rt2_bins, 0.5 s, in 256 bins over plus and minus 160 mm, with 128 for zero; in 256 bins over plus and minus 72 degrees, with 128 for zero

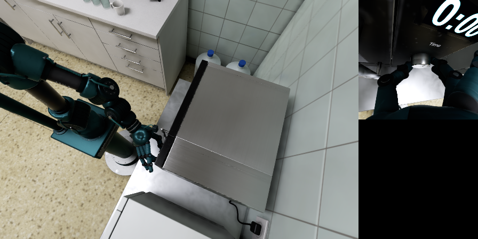R 16 -479 1033, -27 -75 -60, -92 1 40, 36, tips 0 -20 145, 35 103 128, 12 31 147, -12 37 147, -35 74 147. Camera -60 -609 1752, 32 14 -94, 39 -92 0

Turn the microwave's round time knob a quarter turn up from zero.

0 128 128 128 127 80 128 213 128 128 129 128 128 128 128 128 128 128 128 128 128 128 128
